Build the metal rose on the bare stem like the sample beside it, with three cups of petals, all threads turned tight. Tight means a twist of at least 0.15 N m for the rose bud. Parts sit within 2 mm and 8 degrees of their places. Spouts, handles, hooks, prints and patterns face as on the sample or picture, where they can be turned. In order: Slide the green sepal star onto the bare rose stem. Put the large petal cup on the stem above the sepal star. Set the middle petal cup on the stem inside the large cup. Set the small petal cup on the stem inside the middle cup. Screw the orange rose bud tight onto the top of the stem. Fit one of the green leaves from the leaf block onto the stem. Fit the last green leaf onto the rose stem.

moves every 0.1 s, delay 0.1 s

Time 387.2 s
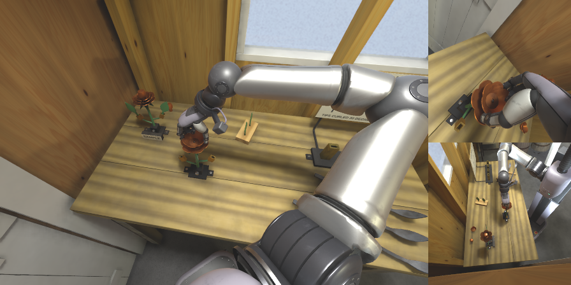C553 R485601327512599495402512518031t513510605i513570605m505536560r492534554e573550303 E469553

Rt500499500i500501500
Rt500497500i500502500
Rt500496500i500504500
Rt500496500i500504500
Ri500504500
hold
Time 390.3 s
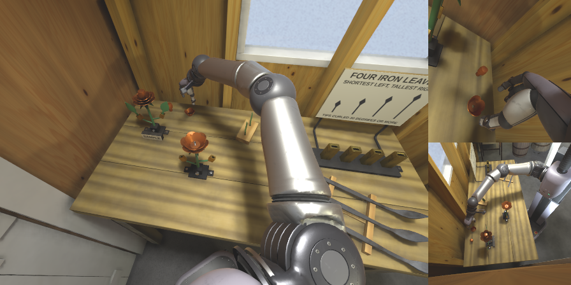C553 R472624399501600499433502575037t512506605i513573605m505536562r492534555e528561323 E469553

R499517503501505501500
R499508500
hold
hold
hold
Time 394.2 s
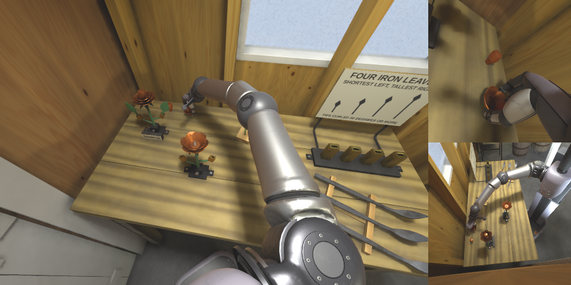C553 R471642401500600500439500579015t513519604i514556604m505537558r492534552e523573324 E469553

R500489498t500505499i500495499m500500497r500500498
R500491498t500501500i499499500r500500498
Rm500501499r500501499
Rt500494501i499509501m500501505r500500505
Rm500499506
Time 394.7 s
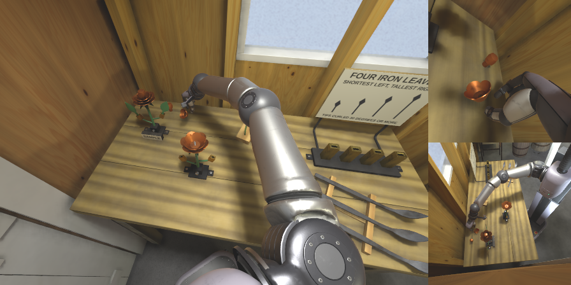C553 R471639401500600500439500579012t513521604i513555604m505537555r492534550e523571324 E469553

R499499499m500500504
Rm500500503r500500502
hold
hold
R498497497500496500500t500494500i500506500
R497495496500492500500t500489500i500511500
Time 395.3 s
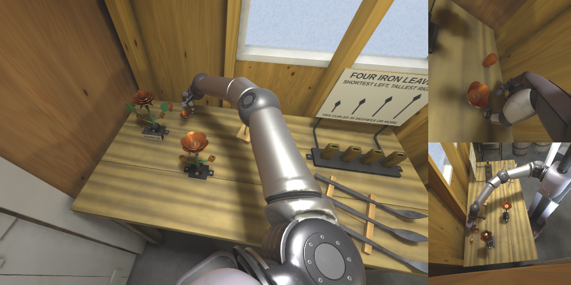C553 R471639401500600500439500579020t513516604i513562605m505537562r492534556e523571324 E469553

R495494494500486500500
R493494492501481500500
R492495491501478500500
R491497490501477501500
R491499490500478501500t500499500
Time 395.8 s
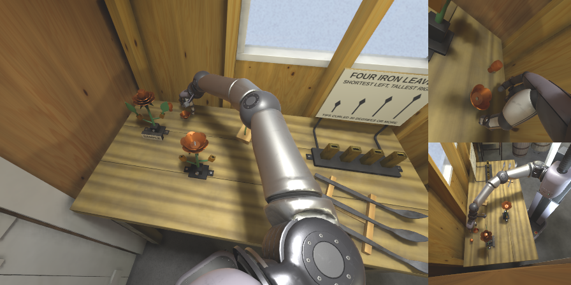C553 R469638399500600500426500567036t513506604i513573605m505537562r492534556e524573324 E469553

R492502491500479500500
R494505493500485500500
R496509495
R498511497500496500500
R499511498
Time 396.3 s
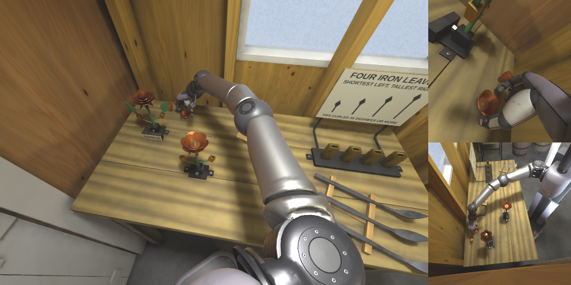C553 R467639397500600500412500547037t513505604i513573605m505537562r492534556e521578324 E469553

hold
R500504499
hold
hold
hold
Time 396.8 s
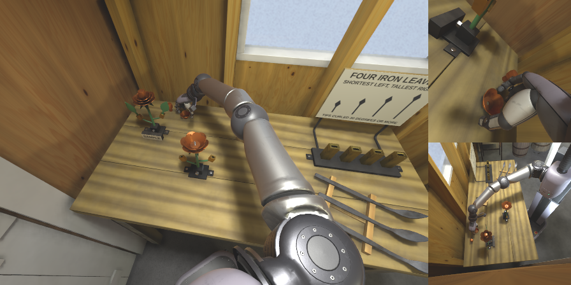C553 R466642397500600500411500546037t513505604i513573605m505537562r492534556e520581323 E469553

Rt500505500i500494500
Rt500511500
Ri500494500
Rt500504500i500495500
Rt500498500i500498500
Rt500502500i500496500m500500499r500500499
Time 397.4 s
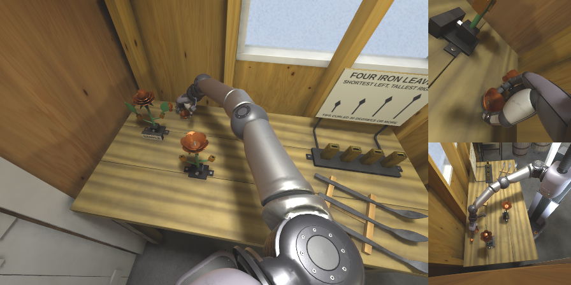C553 R466643397500600500411500546026t513513604i513567605m505537562r492534556e519581323 E469553

Rt500505500i500496500m500500497r500500497
Rt500506500i500494500
Rt500506499m500500497
Rt500506499i501493499m500500497r500500498
Rr500500498
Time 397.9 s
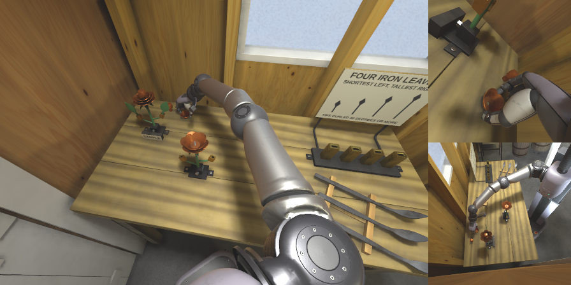C553 R466643397500600500411500546025t513513605i512565605m505537559r492534553e519581323 E469553

Rm500500498r500500498
hold
hold
R500495499r500501499
R500492499
R500490499
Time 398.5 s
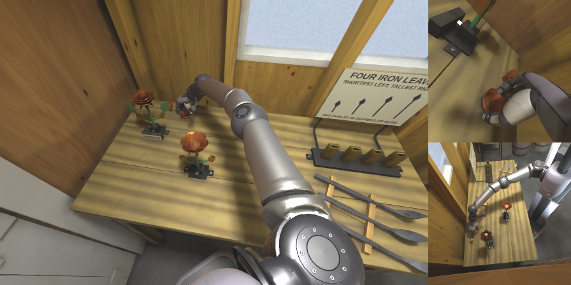C553 R466643397500600500411500546025t513513604i513564605m505537556r492534550e520581323 E469553

R500490498
R499492498
hold
hold
hold
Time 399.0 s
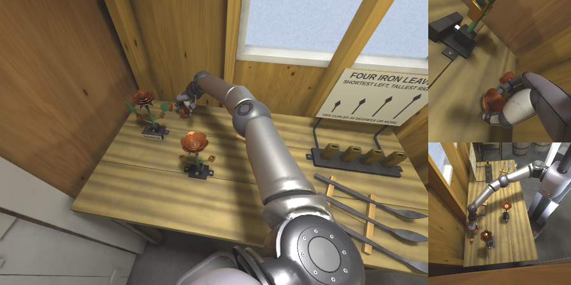C553 R466640397500600500411500546025t513513604i513564605m505537556r492535550e520579324 E469553

hold
R500492498500499500500
R501485497501497500500
R504472492501495500500
R509461485501492501500
R515451474501489501500
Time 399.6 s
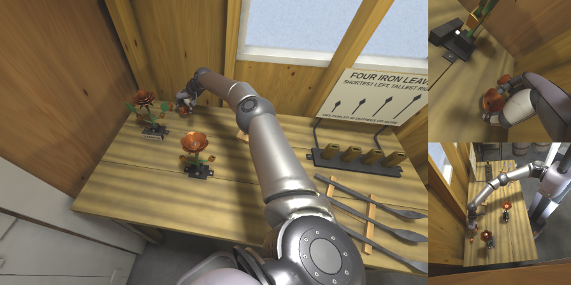C553 R467635396500600500410500543025t513513604i513564605m505537556r492535550e522576324 E469553

R522448462501487501500
R527449452501485501500e566463489
R530452446500485501500e568471483
R529454442500484501500
R526454441501485500500
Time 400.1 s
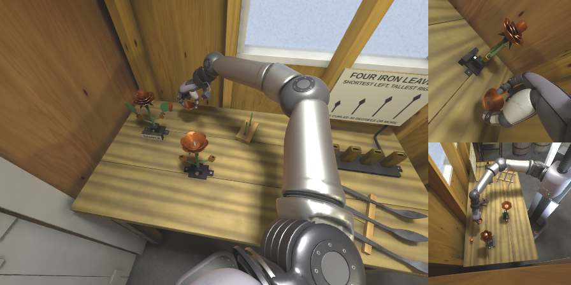C553 R476617381499600502404498527025t513513604i513564605m505537556r492535550e544562322 E469553

R519453439501485500500
R513453438501485500500
R507457435501484500500
R505463432501484500500
R504471428501485500500
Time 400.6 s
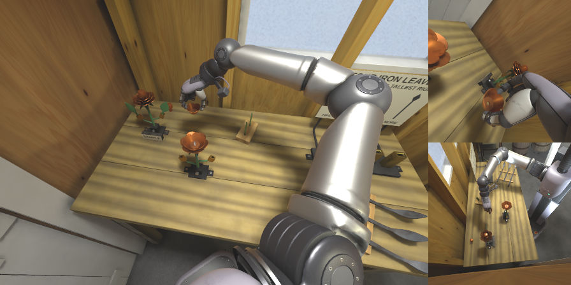C553 R482600358497600503400497507025t513513604i513564605m505537556r492535550e563556313 E469553

R505477426500485500500
R506485430500488500500
R506491438500490500500e522514486
R505498454
R503503468
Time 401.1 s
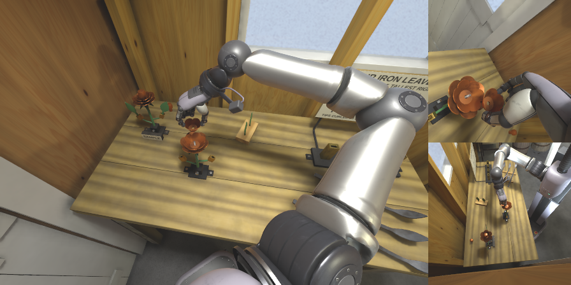C553 R484593333496600504400497491025t513513604i513564605m505537556r492535550e574557305 E469553

R501508483
R500511491
R500510496t501507500
hold
hold
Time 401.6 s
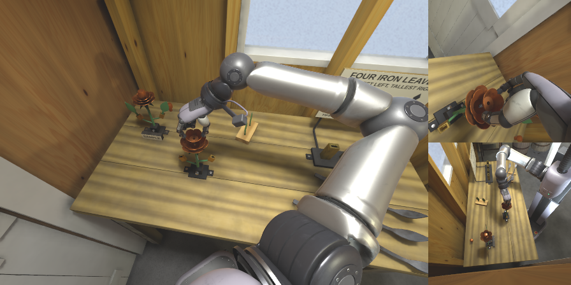C553 R485596327496600504401497489025t513513605i513564605m505537556r492535550e577560304 E469553

hold
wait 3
R498500500
hold
hold
hold
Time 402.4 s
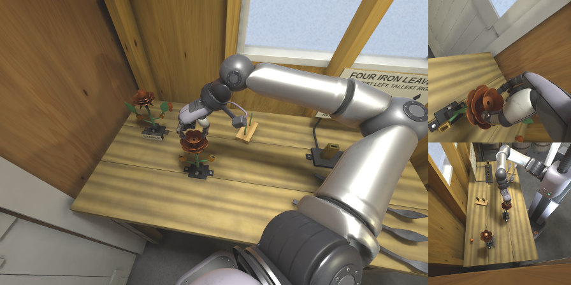C553 R484596327496600503401497489025t513513605i513564605m505537556r492535550e577561304 E469553

hold
R499500501498497498500
R499501502497495496500
R499502502497495495500
R499503501
R499504500
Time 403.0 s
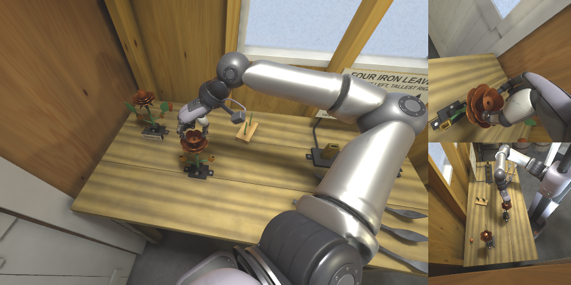C553 R484597327500600501401500485025t513513605i513564605m505537556r492535550e575559305 E469553

R500504499
R500505499
R499505499
hold
R499502499
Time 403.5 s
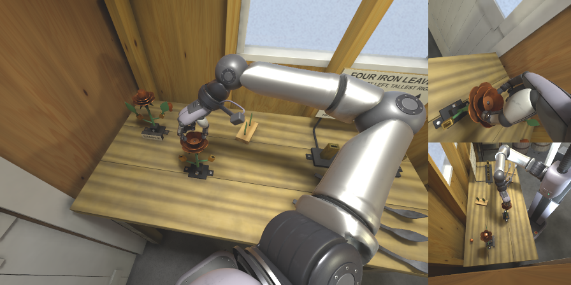C553 R484599327501600500401501484025t513513605i513564605m505537556r492535550e575559305 E469553

hold
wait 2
Rt500503500i500497500
Rt500499500i500499500
Rt500499500i500501500
Rt500498500i500502500
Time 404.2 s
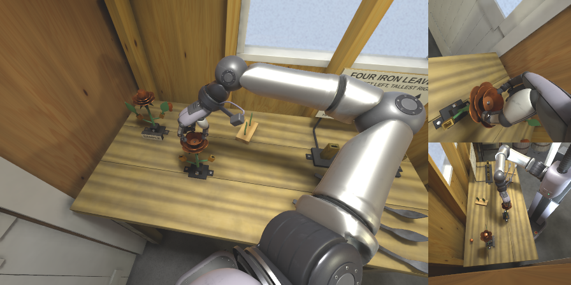C553 R484599327501600500401501484026t513512605i513565605m505537556r492535550e575559305 E469553

hold
Rm500500501r500500501
R499498499t500497500i500504500m500500504r500499503
R499495499m500500505r500499504
R499489499m500500504r500499504
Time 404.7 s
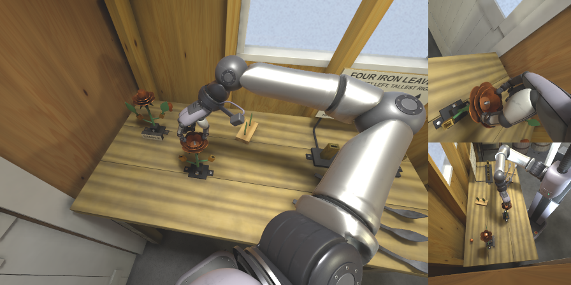C553 R484599327501600500401501484029t513510605i513567605m505537557r492535550e575559305 E469553

R499482499
R499480499m500500501
R499481499m500500501r500500501
R499486499
hold
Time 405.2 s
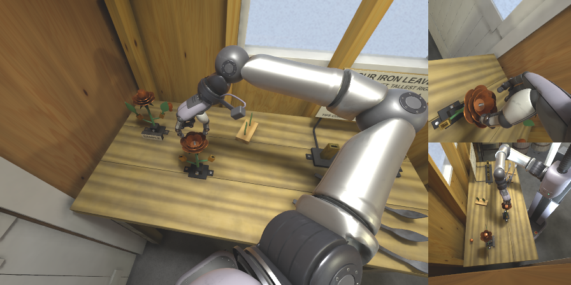C553 R484594327501600500401501484033t513508605i513570605m505537562r492533555e574557305 E469553

hold
hold
hold
hold
Rt500498500i501503501m500500504
Rt500492500i503509501m499503519
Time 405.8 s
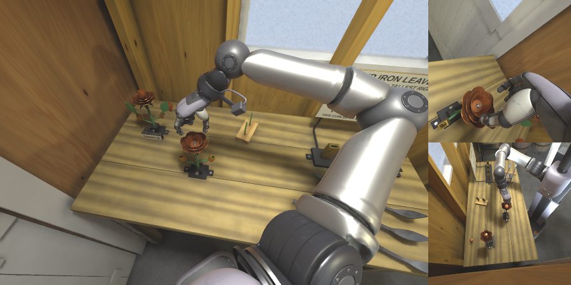C553 R484592327501600500401501484033t513508605i513570605m505537562r492533555e574557305 E469553

Rt500486499i505515500m499522536
Rt500485498i505514498m500544536
Rt500489498i504509498m501547522
Rm501530506
Rm501515500
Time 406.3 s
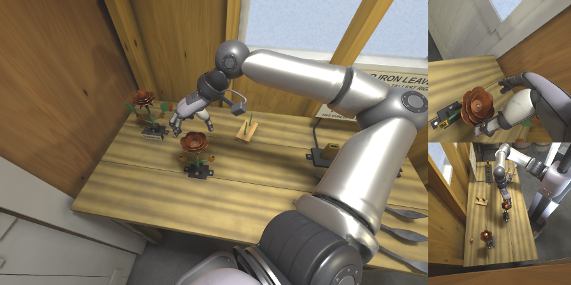C553 R484592327501600500401501484080t513491603i519587605m505580606r492533555e574557305 E469553

hold
Rm500503500
hold
R499499500t500509501i500496501m500496500
R499498504500501500500t500517501i500488501m500488500
R498497509500502500500i500487501m500488500
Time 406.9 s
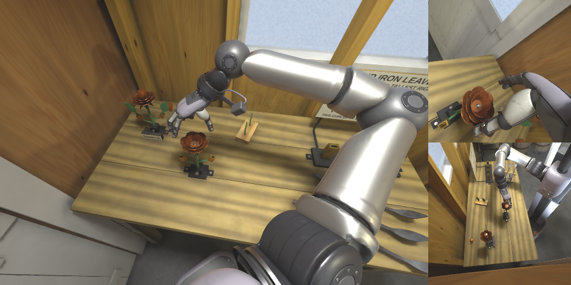C553 R484592327501600500401501484079t513495604i519586605m505587605r492533555e574557305 E469553

R496497520500504500500t500513500i500489500m500488500
R493497532500506500500i500490500m500488500
R490498545500508500500t500505500i501500500m500498500
R488500555500510500500t500509500i500498500m500498500r500501498
R486501561500511500500t500501500i500496500m500496500r500501500
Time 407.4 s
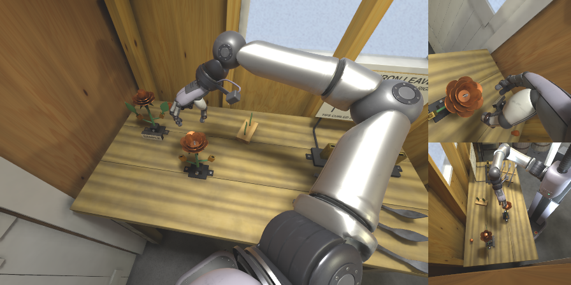C553 R482591338501600500400501491048t513511604i520572606m505572605r492534555e571554307 E469553

R484503565500511500500i500497500r500500501
R483505565501512500500i500496500e461497520
R481506565501512500500t500503500i500499500m500499500r500499500
R480509564501512500500t500499500i500498500
R479510562501512501500t500499500
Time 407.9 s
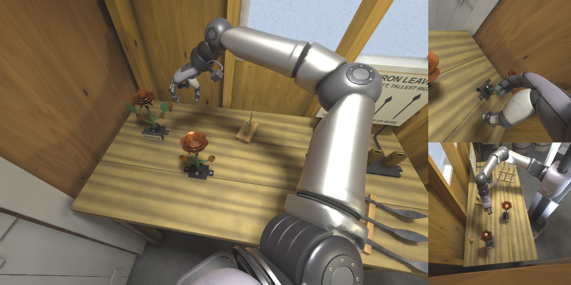C553 R477592363501600499400501506041t513514604i520568606m505567605r492534555e557551314 E469553

R479512555501511501500
R480512546501509501500
R484510534501507500500
R488507523501505500500
hold
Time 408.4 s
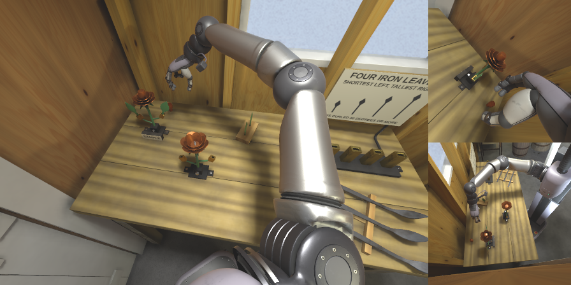C553 R470597382500600499402500518042t513512604i520567606m505567605r492533555e538554320 E469553

R496501505
hold
hold
hold
hold
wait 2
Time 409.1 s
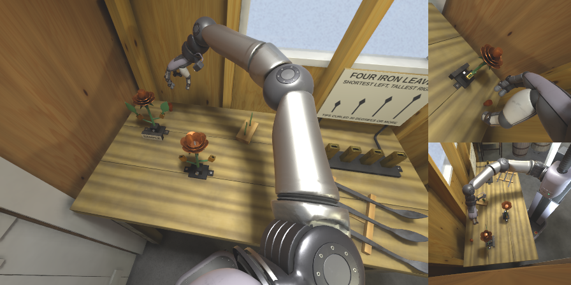C553 R468598384500600500402500520042t513512604i520567606m505567605r492533555e534556321 E469553

hold
R500498498
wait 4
R501499498 B501500500
R502499496 B503500500
R504499493 B506501500
R505499491 B509501500
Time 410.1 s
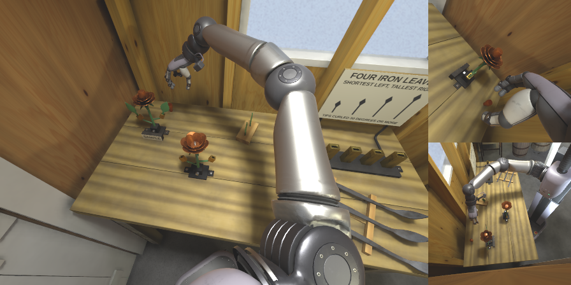C553 R469598384500600500402500520042t513512604i520567606m505567605r492533555e534555322 E469553

R506499489 B511501500
R508499487 B512501500
R510499484 B513501500
R511499482 B515501500
R511499481 B516501500
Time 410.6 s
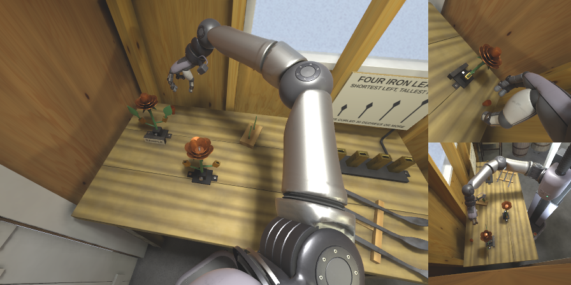C553 R472597380500600500402500520042t513512604i520567606m505567605r492533555e541554319 E469553

R511499481 B516501499
R511499481 B516501499
R512499481e523501493 B515502500
R511499482 B514502500
R510499483 B513501500
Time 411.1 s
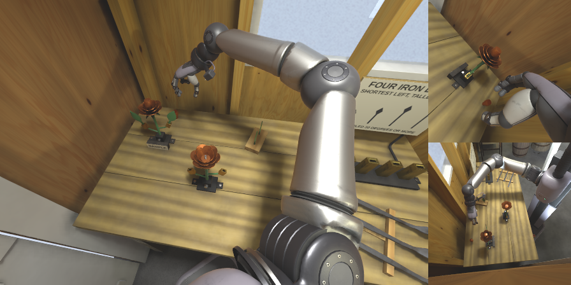C553 R476597373500600500402500520042t513512604i520567606m505567605r492533555e550552316 E469553

R509498484 B512500500
R508499487 B510501500
R507499488 B508501500
R504499490 B505501500
B503500500
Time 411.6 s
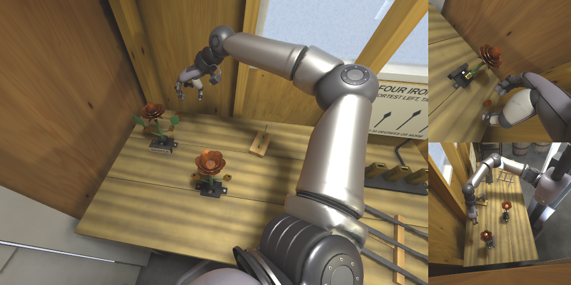C553 R480597368500600500402500520042t513512604i520567606m505567605r492533555e556552314 E469553

R502499496
hold
hold
hold
R497501503500501500500
R493504510500502500500
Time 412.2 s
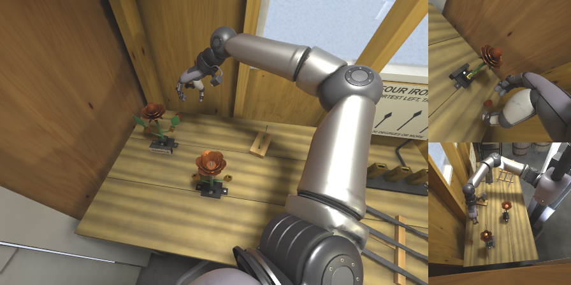C553 R480597367500600500402500520042t513512604i520567606m505567605r492533555e558552314 E469553

R486511520500505500500
R478517530500507500500
R469526538500510500500
R463534543500511500500
R460543542501513500500
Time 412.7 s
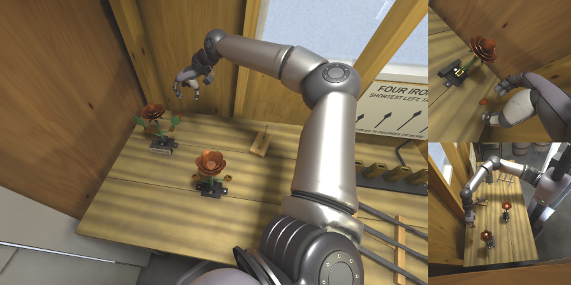C553 R475602375500600499404500526042t513512604i520567606m505567605r492533555e549553318 E469553

R461549538501513500500
R467553529501511500500
R475551521
R485543512501504500500
R492531506
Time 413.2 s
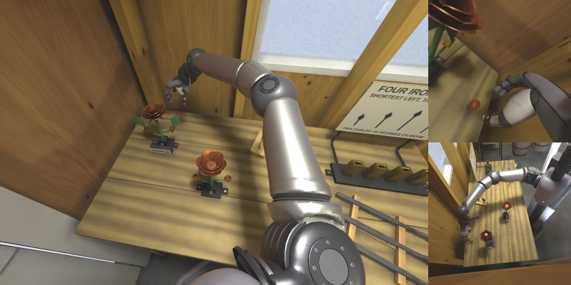C553 R462620389500600499408501540042t513512604i520567606m505567605r492533555e528564323 E469553

R497519502
hold
hold
hold
hold
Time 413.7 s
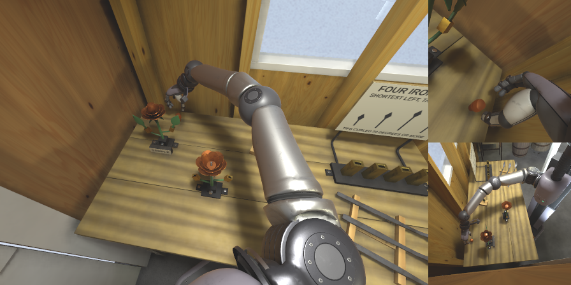C553 R460628391500600500409500542042t513512604i520567606m505567605r492533555e523569324 E469553

hold
R499504497
R499510496
R500520496
R500525497
R500526498
